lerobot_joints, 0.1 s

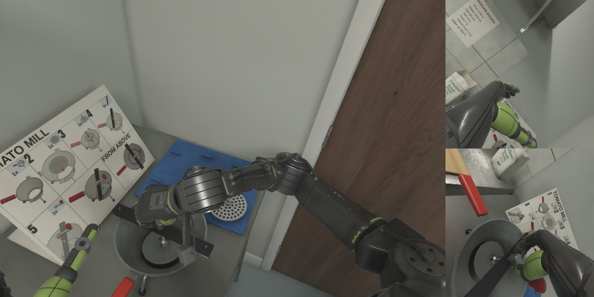R joints 76 30 -59 110 48 -98 28, 518 -108 158, 16 -30 -94, 87 49 -1, 12, tips 17 32 124, 25 61 126, 8 57 125, -10 43 56, -22 42 51. L joints 58 30 -30 135 9 -78 132, 497 98 413, 64 -76 12, -75 -65 -10, 96, tips 15 12 123, 21 -106 124, 4 -106 125, -13 -107 122, -28 -104 102. Torso joints 429. Camera 239 135 727, 35 -64 -68, -84 -54 7
{"right_j1.pos": 76.4, "right_j2.pos": 30.2, "right_j3.pos": -59.3, "right_j4.pos": 110.2, "right_j5.pos": 47.7, "right_j6.pos": -98.4, "right_j7.pos": 27.8, "right_grip.pos": 12, "right_thumb_x.pos": 16.8, "right_thumb_y.pos": 32.3, "right_thumb_z.pos": 124.5, "right_index_x.pos": 24.9, "right_index_y.pos": 61.2, "right_index_z.pos": 125.6, "right_middle_x.pos": 8.2, "right_middle_y.pos": 56.7, "right_middle_z.pos": 125.4, "right_ring_x.pos": -9.9, "right_ring_y.pos": 43.2, "right_ring_z.pos": 55.8, "right_little_x.pos": -21.7, "right_little_y.pos": 41.8, "right_little_z.pos": 50.9, "left_j1.pos": 58.0, "left_j2.pos": 29.9, "left_j3.pos": -29.9, "left_j4.pos": 135.1, "left_j5.pos": 9.2, "left_j6.pos": -77.7, "left_j7.pos": 131.5, "left_grip.pos": 100, "left_thumb_x.pos": 15.0, "left_thumb_y.pos": 12.0, "left_thumb_z.pos": 123.1, "left_index_x.pos": 21.1, "left_index_y.pos": -105.6, "left_index_z.pos": 124.2, "left_middle_x.pos": 4.0, "left_middle_y.pos": -106.2, "left_middle_z.pos": 125.3, "left_ring_x.pos": -12.6, "left_ring_y.pos": -106.9, "left_ring_z.pos": 121.5, "left_little_x.pos": -28.2, "left_little_y.pos": -104.4, "left_little_z.pos": 102.2, "t1.pos": 428.9}

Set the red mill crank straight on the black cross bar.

{"right_j1.pos": 76.4, "right_j2.pos": 30.2, "right_j3.pos": -59.3, "right_j4.pos": 110.2, "right_j5.pos": 47.6, "right_j6.pos": -98.4, "right_j7.pos": 27.8, "right_grip.pos": 0, "right_thumb_x.pos": 16.8, "right_thumb_y.pos": 35.3, "right_thumb_z.pos": 123.5, "right_index_x.pos": 23.9, "right_index_y.pos": 60.2, "right_index_z.pos": 125.6, "right_middle_x.pos": 7.2, "right_middle_y.pos": 54.7, "right_middle_z.pos": 124.4, "right_ring_x.pos": -10.0, "right_ring_y.pos": 42.6, "right_ring_z.pos": 56.0, "right_little_x.pos": -21.0, "right_little_y.pos": 41.0, "right_little_z.pos": 51.6, "left_j1.pos": 58.0, "left_j2.pos": 29.9, "left_j3.pos": -29.9, "left_j4.pos": 135.1, "left_j5.pos": 9.2, "left_j6.pos": -77.7, "left_j7.pos": 131.5, "left_grip.pos": 100, "left_thumb_x.pos": 15.0, "left_thumb_y.pos": 12.0, "left_thumb_z.pos": 123.1, "left_index_x.pos": 21.1, "left_index_y.pos": -105.6, "left_index_z.pos": 124.2, "left_middle_x.pos": 4.0, "left_middle_y.pos": -106.2, "left_middle_z.pos": 125.3, "left_ring_x.pos": -12.6, "left_ring_y.pos": -106.9, "left_ring_z.pos": 121.5, "left_little_x.pos": -28.2, "left_little_y.pos": -104.4, "left_little_z.pos": 102.2, "t1.pos": 429.0}
